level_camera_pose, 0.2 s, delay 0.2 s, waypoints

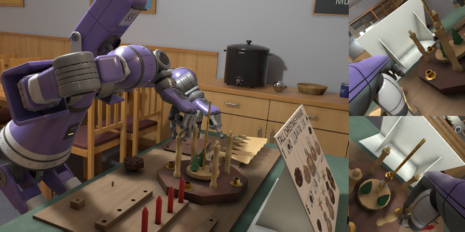R 36 315 1000, -8 99 -12, 89 1 -45, 8, tips 15 30 124, 16 62 125, 7 45 65, -10 42 57. L 148 377 1223, 17 97 -19, -65 26 72, 72, tips 15 12 123, 15 -106 124, 6 -44 74, -10 -40 66. Base. Camera 485, 2 25 97, 100 -6 0
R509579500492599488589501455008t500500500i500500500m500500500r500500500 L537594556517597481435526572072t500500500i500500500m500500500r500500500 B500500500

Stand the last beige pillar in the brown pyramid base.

R509580500492599488589502455000t500507498i501495499 L537594556517597481435525571071
